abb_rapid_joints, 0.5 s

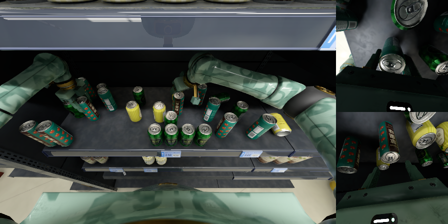R joints 76 30 -76 106 80 -91 77, 515 -56 181, 52 25 -82, -42 91 1, 71. L joints 60 55 -54 80 113 -121 140, 481 422 111, 0 0 -100, 99 -17 0, 57. Torso joints 691. Base. Head 0 50. Camera 88 0 525, 64 0 -77, 0 -100 0
T_ROB_R: MoveAbsJ [75.6,29.7,-76.1,105.6,80.1,-90.7,76.7], vmax, fine, tool0;
T_ROB_R: g_MoveTo 71.3;
T_ROB_L: MoveAbsJ [60.1,55.4,-53.6,80.2,112.9,-120.6,139.6], vmax, fine, tool0;
T_ROB_L: g_MoveTo 57.3;
Set_torso [691.0];
Set_base [0.0,0.0,0.0];
Set_head [0.0,50.0];

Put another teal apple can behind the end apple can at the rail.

T_ROB_R: MoveAbsJ [75.6,29.8,-76.1,105.8,80.1,-90.8,76.9], vmax, fine, tool0;
T_ROB_L: MoveAbsJ [59.9,57.7,-50.6,82.1,116.3,-125.1,134.7], vmax, fine, tool0;
T_ROB_L: g_MoveTo 47.2;
Set_base [-0.2,0.1,0.0];
Set_head [-0.1,50.0];
